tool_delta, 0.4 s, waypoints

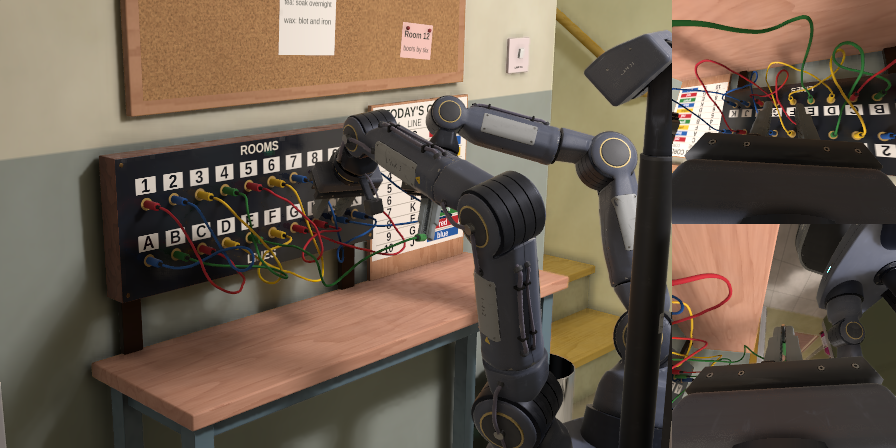R 164 431 1685, -18 89 -41, 91 0 -41, 5. L -13 373 1626, -30 69 65, -92 -2 -40, 33. Base. Camera 630, 0 24 97, 100 0 0

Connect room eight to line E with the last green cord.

R500500500500500500495 L543433461535507536500 B500500500
